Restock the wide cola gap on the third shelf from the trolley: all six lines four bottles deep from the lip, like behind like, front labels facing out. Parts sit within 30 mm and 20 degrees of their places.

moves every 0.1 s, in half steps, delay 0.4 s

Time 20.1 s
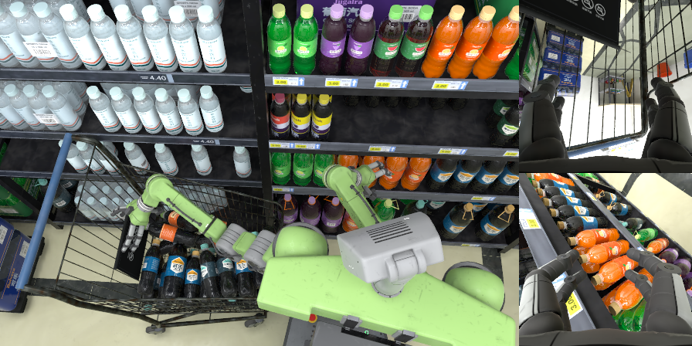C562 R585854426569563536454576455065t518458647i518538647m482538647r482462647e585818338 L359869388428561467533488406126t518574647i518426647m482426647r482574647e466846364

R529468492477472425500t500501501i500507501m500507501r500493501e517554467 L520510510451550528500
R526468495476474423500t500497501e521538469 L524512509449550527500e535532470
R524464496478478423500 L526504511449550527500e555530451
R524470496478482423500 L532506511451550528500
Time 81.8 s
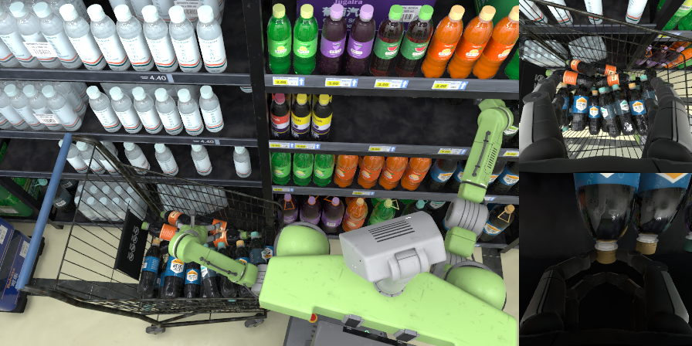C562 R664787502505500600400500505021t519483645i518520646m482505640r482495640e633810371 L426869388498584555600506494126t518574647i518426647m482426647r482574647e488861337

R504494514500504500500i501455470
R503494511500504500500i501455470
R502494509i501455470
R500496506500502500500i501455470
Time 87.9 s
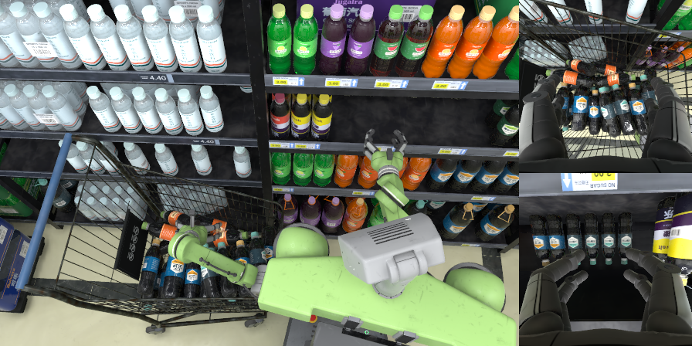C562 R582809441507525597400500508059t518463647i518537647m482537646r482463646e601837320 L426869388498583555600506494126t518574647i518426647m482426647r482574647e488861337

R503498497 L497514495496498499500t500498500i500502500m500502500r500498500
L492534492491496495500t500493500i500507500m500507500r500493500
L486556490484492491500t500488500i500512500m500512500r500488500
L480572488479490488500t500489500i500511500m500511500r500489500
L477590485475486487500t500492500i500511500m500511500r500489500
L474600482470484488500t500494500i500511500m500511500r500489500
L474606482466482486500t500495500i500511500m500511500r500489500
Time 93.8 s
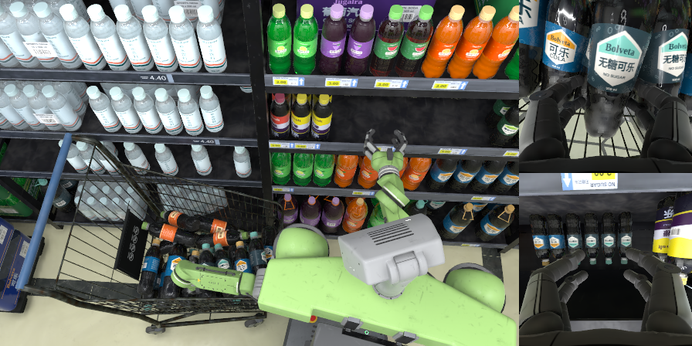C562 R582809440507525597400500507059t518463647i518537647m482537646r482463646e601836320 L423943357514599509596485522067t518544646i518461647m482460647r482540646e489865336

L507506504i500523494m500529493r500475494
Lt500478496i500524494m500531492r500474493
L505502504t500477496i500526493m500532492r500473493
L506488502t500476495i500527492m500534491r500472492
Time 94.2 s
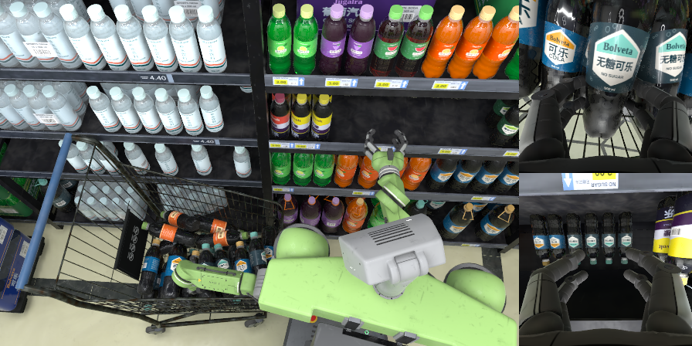C562 R583809440507525597400500507059t518463647i518537647m482537646r482463646e601836320 L424943357513599509596485522059t518541646i518466646m482462646r482536646e489865336

L504472501i500529492m500535491r500471492
L502456501t500475494i500531490m500537489r500470491
L501442498i500532490m500538489r500469490
L497424495t500473494i500533489m500539488r500467490
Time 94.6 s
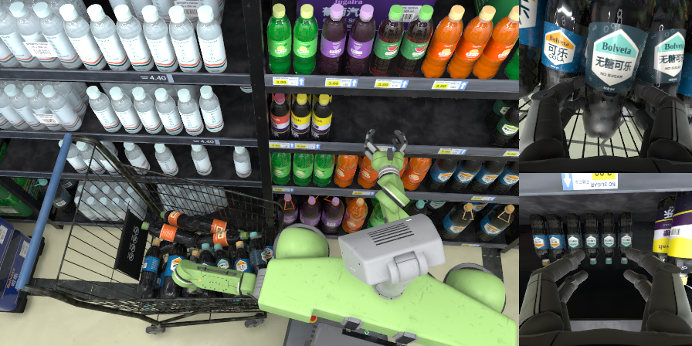C562 R582809441507525597400500507059t518463647i518537647m482537646r482463646e601837320 L424942357513599509596485523058t518540646i518466646m482461646r482535646e490865336

L495406495t500472493i500535488m500540487r500466489
L493400496i500536488m500541487r500465489
L493410494t501471493i500537487m500542486r500464488
L495430495t501470492i500538486m500543485r500463487
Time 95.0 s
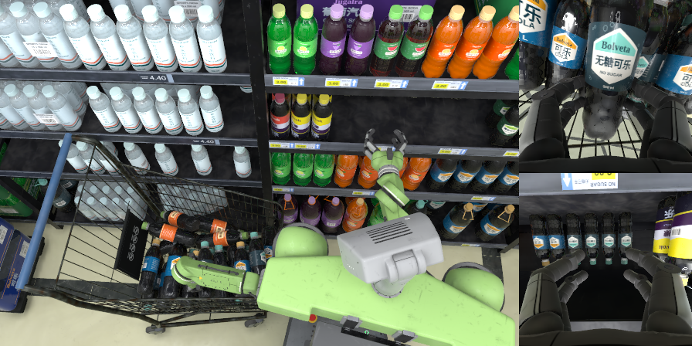C562 R583809441507525597400500508059t518463647i518537647m482537646r482463646e601836320 L424932357512599508596486523058t518540646i518466646m482462646r482535646e492865335

L497448497t500469491i500539485m500545484r500461486
L499470498t500468491i500540484r500460485
Lt500467491i500541484m500547483
Lt500466490i500543483m500548482r500458484
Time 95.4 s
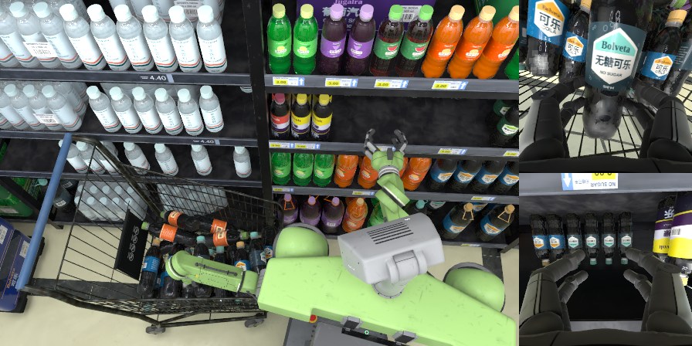C562 R583809441507525597400500508059t518463647i518537647m482537646r482463646e601836320 L423916356511599509596487523057t518540646i518466646m482462646r482534646e491865335

Li500544482m500549481r500457483
Lt500465489i500545481m500550480r500456482
Lt500464488i500545480m500551479r500455481
Rt500494500i500506500m500506500r500494500 L501496502502506501500t500463488i500546479m500551478r500454480
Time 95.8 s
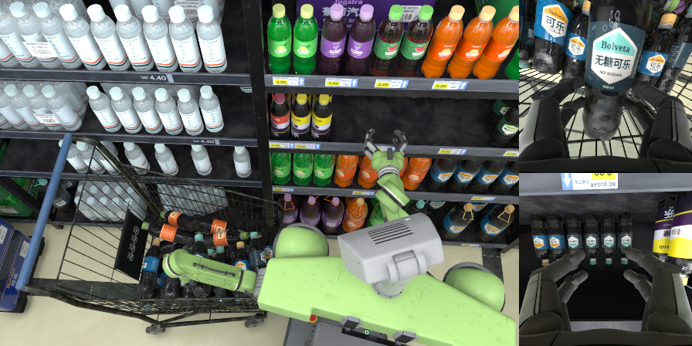C562 R583809441507525597400500507059t518463647i518537647m482537646r482463646e601836320 L423911356512599509596486523057t518539646i518466646m482462646r482534646e490864336

Rt500488500i500511500m500512500r500488500 L503496505502516501500t500462487i500547478m500552477r500453479
Rt500484500i500516500m500516500r500484500 L506496510504528501500
Rt500484500i500516500m500516500r500484500 L506496516504540499500
Rm500511500r500489500 L507494521504548499500
L506494522504554499500
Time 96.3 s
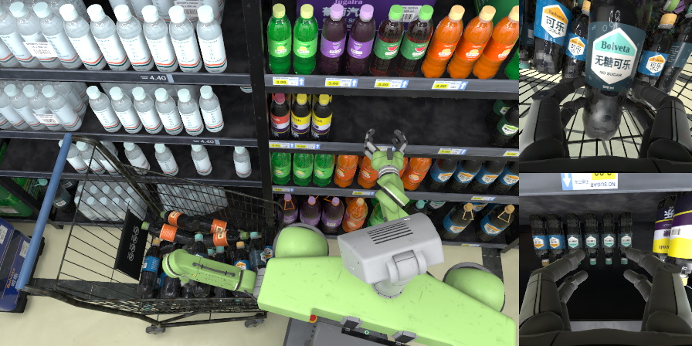C562 R583809441507525597400500507065t518459647i518540647m482540647r482460646e601836320 L423911357512599508597486521057t518539646i518466646m482462646r482534646e489864336

L508494523504558499500
L508496523504560499500
L508496523504560499500
L506496522502558499500
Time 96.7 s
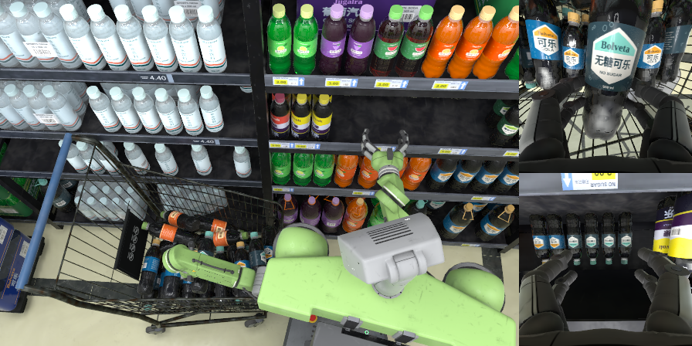C562 R583809441507525597400500507098t518442647i518557647m482557647r482443647e601836320 L424911360515599506599486495056t518539646i518466646m482462646r482534646e488863337

L506494522501558498500
L507494521499560498500
L506496522498560499500
L504494522496558499500
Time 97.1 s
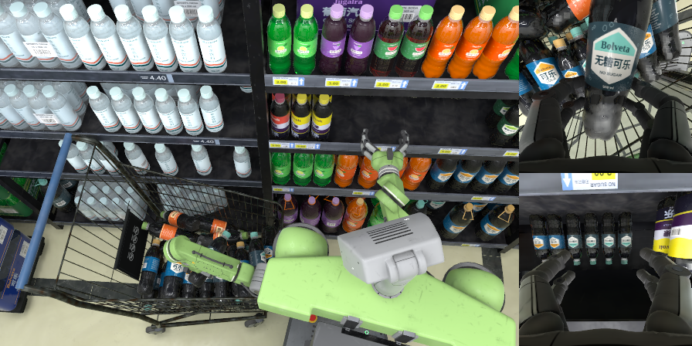C562 R583809441507525597400500508101t518441647i518558647m482559647r482441647e601836320 L425911365517599501588486454056t518539646i518466646m482462646r482534646e487863339

L506494522494558498500
L506492522492558500500
L507492521492558500500
L509492521490558499500
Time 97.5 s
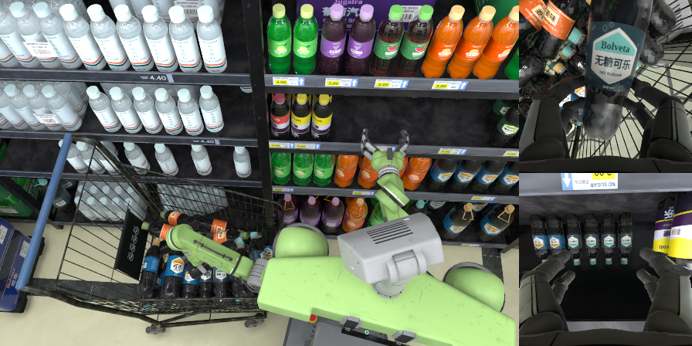C562 R583809441507525597400500508101t518441647i518558647m482559647r482441647e601836320 L426911370516598492560484421056t518539646i518466646m482462646r482534646e486862343

L510490524488558499500
L510488524486558498500
L512488522484556500500
L512488522482556499500
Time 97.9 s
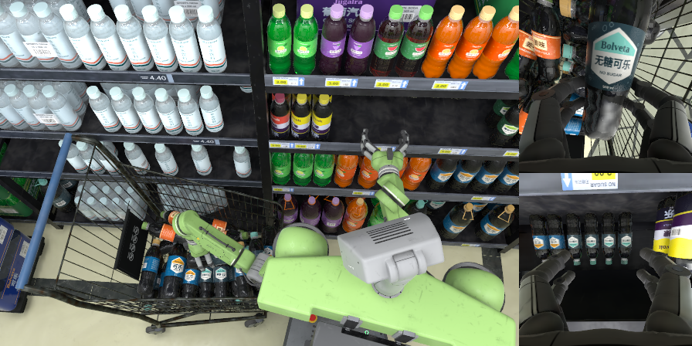C562 R583809441507525597400500508101t518441647i518558647m482559647r482441647e601836320 L427910374511597480522478405056t518539646i518466646m482462646r482534646e486862347

L515486521480554498500
L515484521478554498500
L517482521477554500500
L519480522475554499500
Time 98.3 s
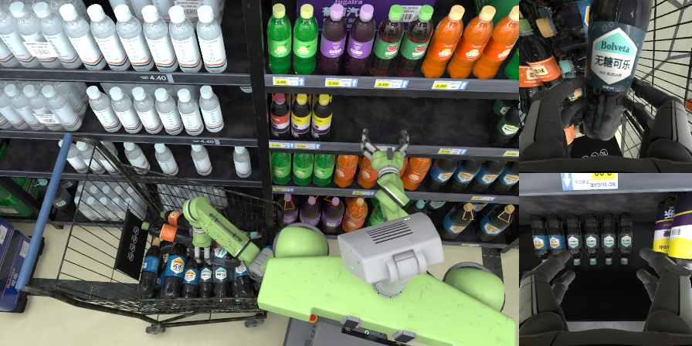C562 R583809441507525597400500508101t518441647i518558647m482559647r482441647e601836320 L429908380498594466477467409056t518539646i518466646m482462646r482534646e489862351

L521478520473554501500
L523478521471552500500
L524478519471552500500
L524476519468550502500
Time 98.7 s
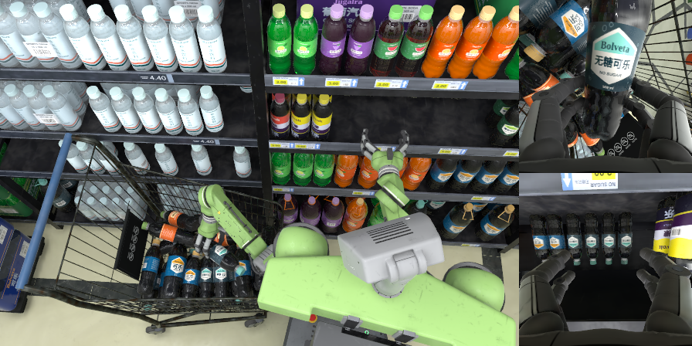C562 R583809441507525597400500508101t518441647i518558647m482559647r482441647e601836320 L432906384485589456447455428056t518539646i518466646m482462646r482534646e492862354

R490500493500496500500 L526472520468550503500
R472504488500492500500e496514501 L528472518466548503500e515504500
R450508480501488502500e494520498 L531470517463548504500e513504499
R427510471503482503500 L530468519463548504500
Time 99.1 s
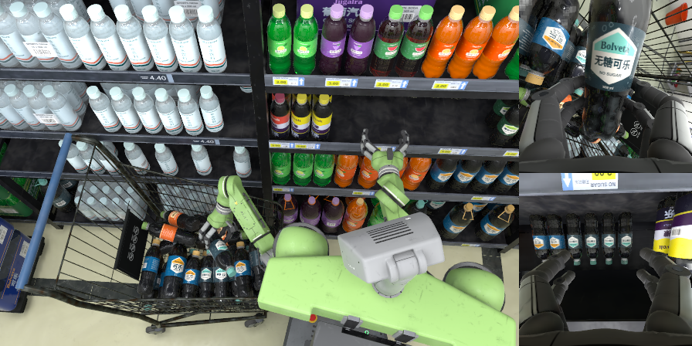C562 R583809441507525597400500508101t518441647i518558647m482559647r482441647e601836320 L435902388465579449426443463056t518539646i518466646m482462646r482534646e497863355

R408514464503476503500 L532468519465546507500
R395516458503472503500 L532466519464546509500
R388516454503472505500 L534464520462544510500
R384516453503470505500 L538462521461544514500
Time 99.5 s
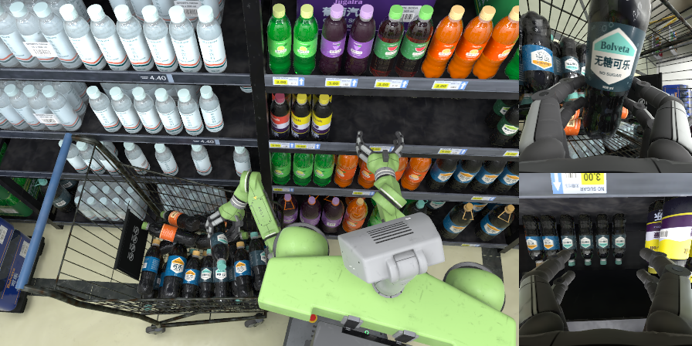C562 R576810439502525597400500503101t518441647i518558647m482559647r482441647e600839320 L440896393444564447422438506056t518539646i518466646m482462646r482534646e503864354

R386514454503470505500 L539458523462544516500
R389514450505470504500 L541456524462544516500
R390514448505470505500 L543454524462542518500
R388516446505468505500 L547452524463542521500
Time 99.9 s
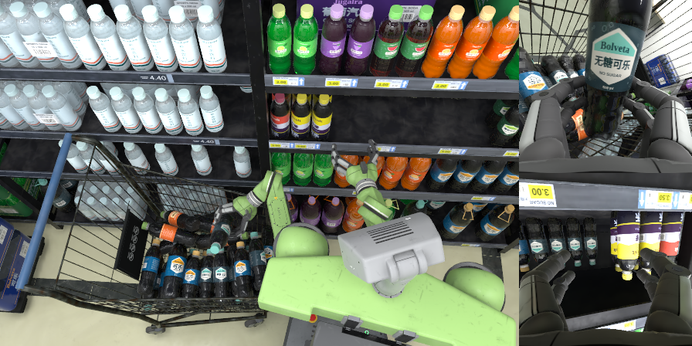C562 R554814431484522596401498485101t518441647i518558647m482559647r482441647e600841316 L446889398424547455435441547056t518539646i518466646m482462646r482534646e508866350

R388516446505468505500 L551448525466544524500
R391518445505470505500 L553446525468544524500i500548478m500553478r500453478
R398516449506474508500 L558442524470544527500
R407514453507476506500 L561440525471544529500
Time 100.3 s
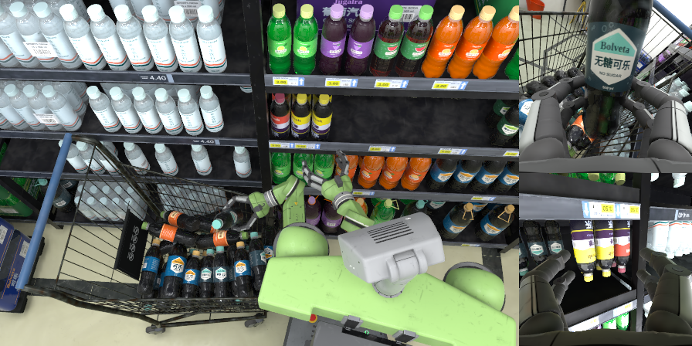C562 R530817421464519591407495465101t518441647i518558647m482559647r482441647e598843314 L454880404408527472462452579056t518539646i518466646m482462646r482534646e511867344

R428512461505480504500 L562438522475542530500
R448508471503486503500 L561440519479538530500
R472504482501492502500 L550450514485530525500
R488502490 L535464508491520518500
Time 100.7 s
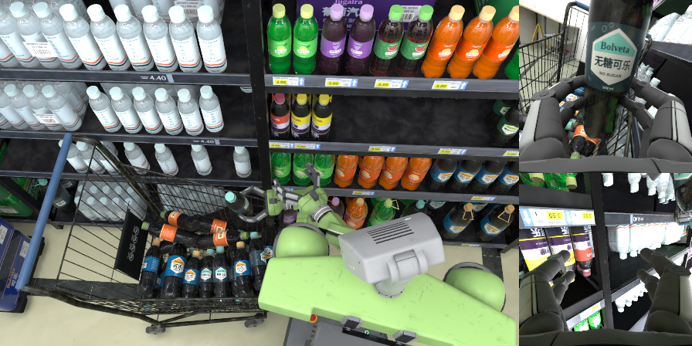C562 R506821410446514583416493446101t518441647i518558647m482559647r482441647e595845315 L465869410400507499497470595056t518539646i518466646m482462646r482534646e512868336

L520478503495512511500
L510488501
L504494499499502502500
L501496496
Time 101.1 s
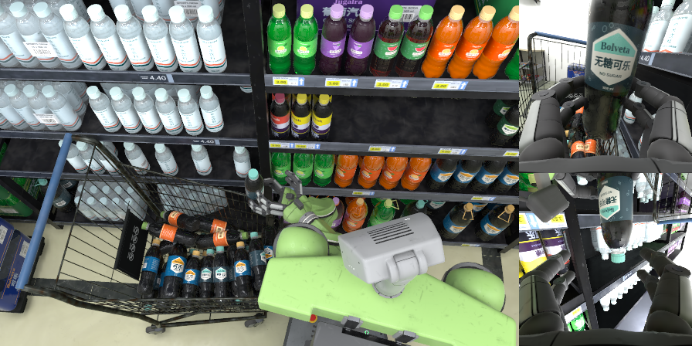C562 R494823404438511577422493438101t518441647i518558647m482559647r482441647e592845315 L478857416404489526527488595056t518539646i518466646m482462646r482534646e510868328

hold
hold
hold
hold
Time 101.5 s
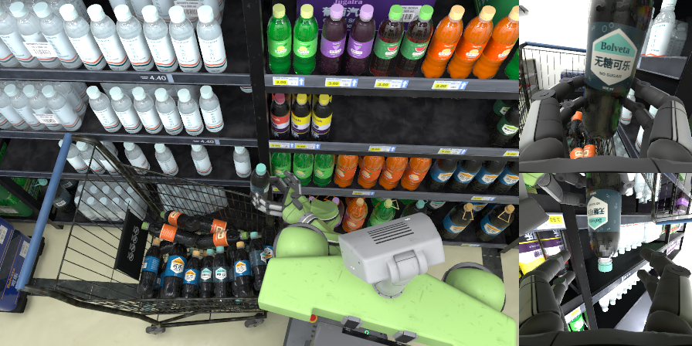C562 R493823404437511577422493438101t518441647i518558647m482559647r482441647e592845315 L481855417406485532533492594056t518539646i518466646m482462646r482534646e509868326

hold
R502498494
L501494496
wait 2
R500498500502498501500t500502500
R487504517505496505500t500507500i500495500m500494500r500506500
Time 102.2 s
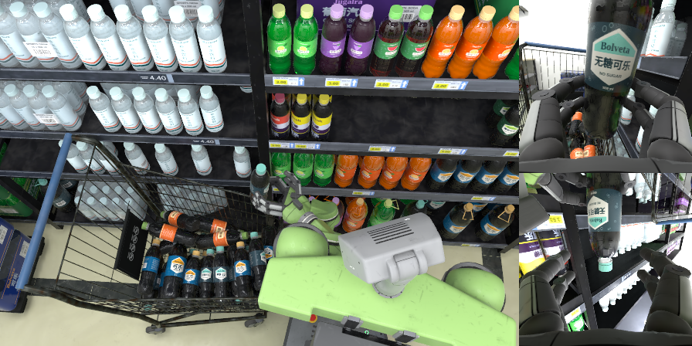C562 R493823404437511577422493438101t518441647i518558647m482559647r482441647e592846315 L480855417406485532533492594056t518539646i518466646m482462646r482534646e509867326

R476510535507494512500t500513500i500489500m500489500r500511500
R467512543507496512500i500489500m500489500r500512500
R468508541506496508500i500489500m500489500r500512500
R469504535t500503500i500489500m500488500r500512500
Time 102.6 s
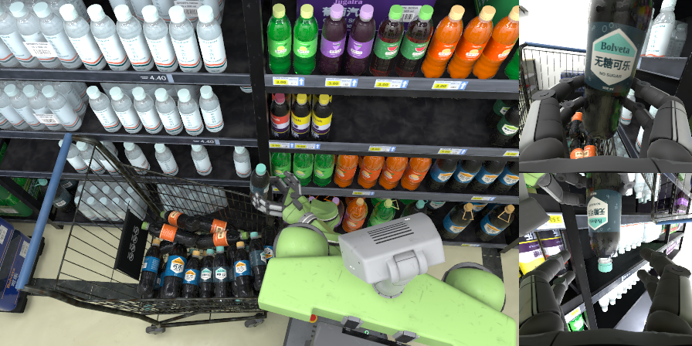C562 R493823404437511577422493437101t518441647i518558647m482559647r482441647e592846315 L480854417406485532533492594056t518539646i518466646m482462646r482534646e509867326

R476500527t500503500i500489500m500488500r500512500
R486498513t500506500i500488500m500488500r500512500
Rt500507500i500488500m500488500r500512500
Rt500510500i500500499m500488500r500512500
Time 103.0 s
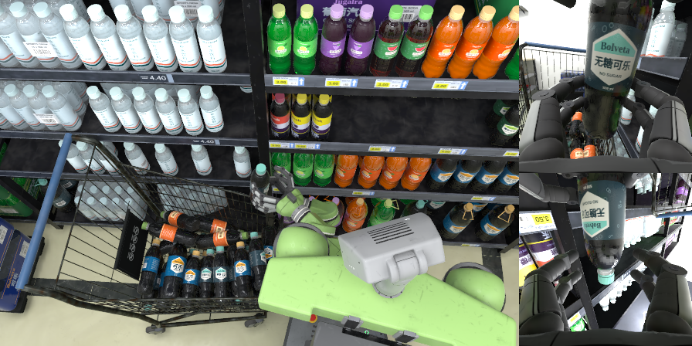C562 R487825413434503575425490434077t518454647i518547647m482547647r482454647e587846321 L480854417406485532533492594056t518539646i518466646m482462646r482534646e509867326

Rt500504500m500487500r500512500
Rt500499500m500487500r500512500
Rt500498499m500487500r500512500
Rt500516496i500479496m500483493r500517493
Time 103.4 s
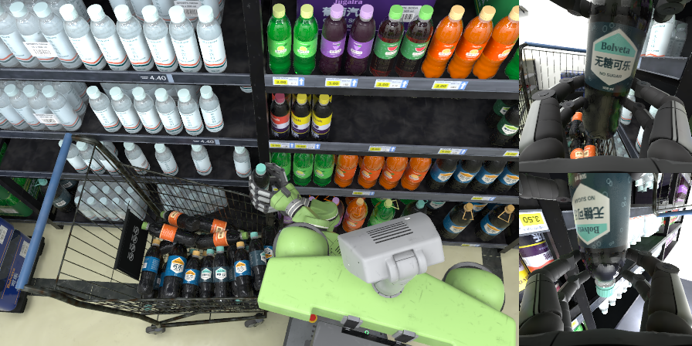C562 R483825417433502575426490434059t518460647i518535647m482532647r482469647e583845324 L480854417406485532533492594056t518539646i518466646m482462646r482534646e509867326

Rt500531491i500461487m500465480r500536480
Rt500539485i500449476m500454467r500547467
Rt500538486i500450477m500455470r500545470 L503496497
Rr500543472
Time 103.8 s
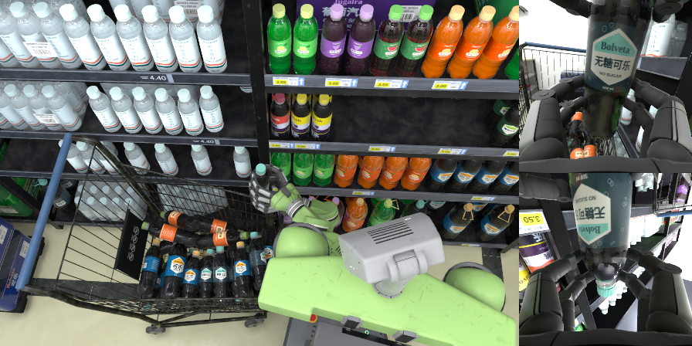C562 R483825417434502575426490434060t518461647i518537646m482521649r482478648e583845324 L480854417406485532533492594056t518539646i518466646m482462646r482534646e509867326

Rm500457472
R503498497
R503496497
R503492497
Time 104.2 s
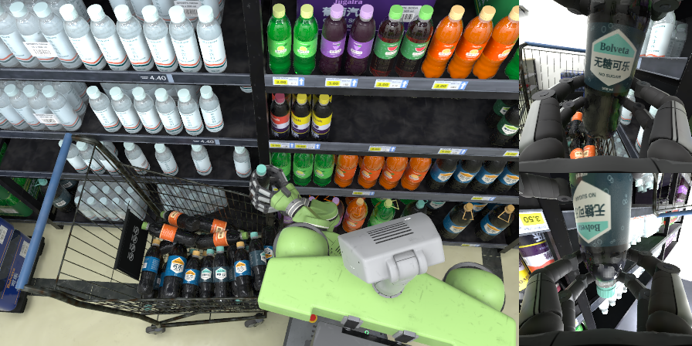C562 R483825417434502575426490434053t518465646i518534645m482519646r482481646e583845324 L480855417406485532533492594056t518538646i518466646m482462646r482533646e509867326

R503490497
R501490496
hold
hold
hold
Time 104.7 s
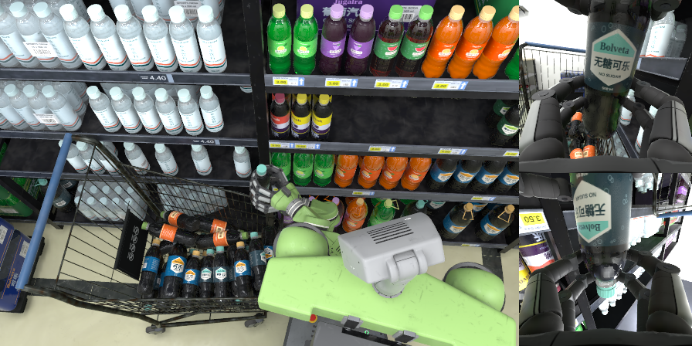C562 R483825417434503575425490434053t518465646i518534645m482519646r482481646e583845324 L480854417406484532533491594056t518538646i518466646m482462646r482533646e509867326

R503498497500500500500
hold
Rr500542473
hold
Rt500534488i500454480m500460476r500539477
Rt500516497i500477495m500480492r500519493
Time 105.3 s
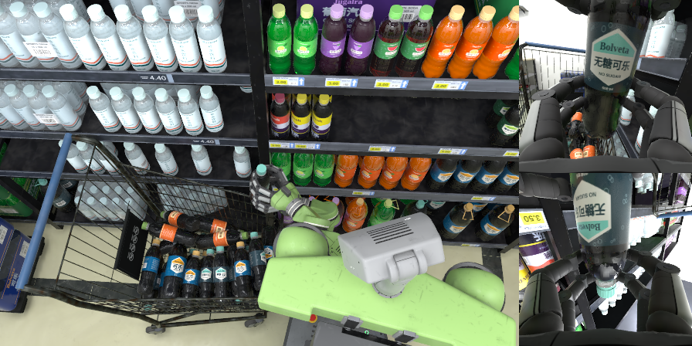C562 R483824417433503575425491434053t518465646i518534645m482519646r482481645e583844324 L480854417406485532533491594056t518538646i518466646m482462646r482533646e509867326

Rt500499500i500500501m500500501r500501500
Ri500501500m500501500r500499500
Rt500499500i500501500m500501500
Rt500499500i500501500m500501499r500499499
Rt500497500i500503500m500503500r500497500
R501500496t500495500i500505500m500510500r500489500
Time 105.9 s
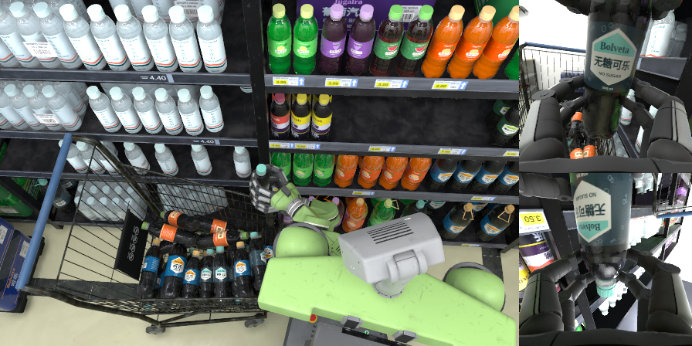C562 R483824417433503575425490434058t518462646i518536646m482521647r482479646e583844324 L480854417406485532533492594056t518538646i518466646m482462646r482534646e509867326

Rt500497500i500503500m500515500r500485500
Rt500500501i500501500r500487500
Rt500503501i500498501
Rt500504500i500497500
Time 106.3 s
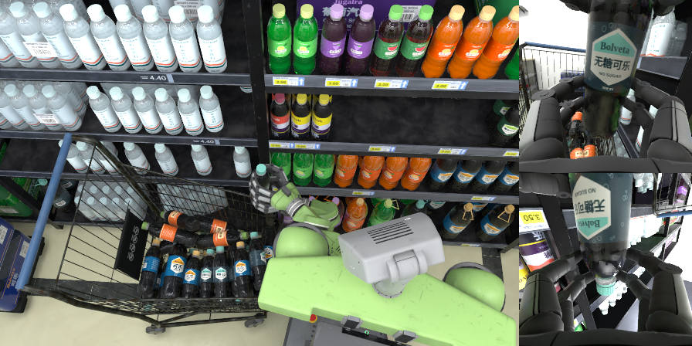C562 R483824417434503575425490434062t518460646i518538646m482523646r482477646e583844324 L480855417406485532533492594056t518538646i518466646m482462646r482534646e509867326

Ri500497500
R504500495501500502500t500502500
R506500493503502503500
R506500493503502503500
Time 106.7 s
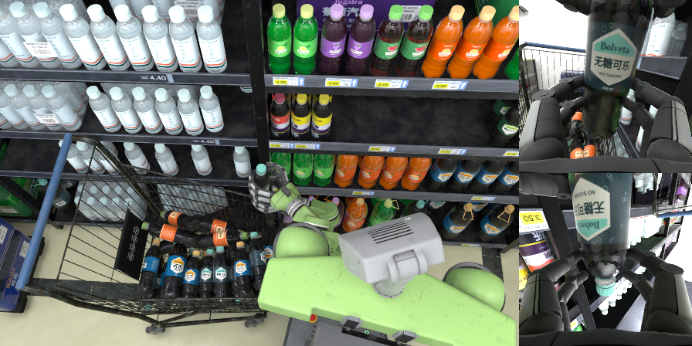C562 R483824417434503575425490434062t518461647i518539646m482537646r482463646e583844324 L480855417406485532533492594056t518538646i518466646m482462646r482534646e509867326

Rt500502500
hold
Rr500500501
Rm500499501r500501501
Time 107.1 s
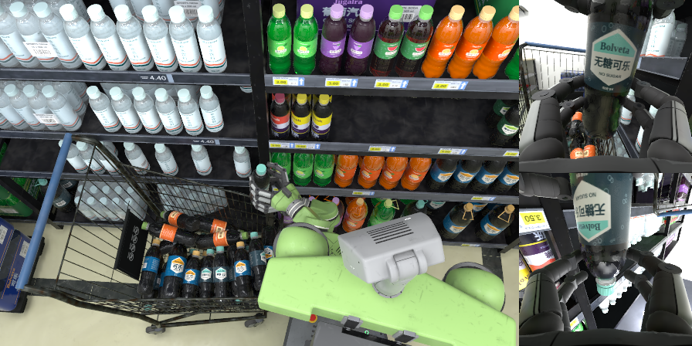C562 R484825416434501575425490434060t518462647i518538646m482537646r482463646e584845323 L480854417406485532533492594056t518538646i518466646m482462646r482534646e509867326

R501500496498500499500t500501500i500494500m500493500r500507500
R502502494i500500501m500488500r500512500
Rt501500500i500501500m500488500r500512500
Rt500501500i500501500m500488500r500512500
R503498497m500488500r500512500 Lm501553479r500453477
R503496497m500488500
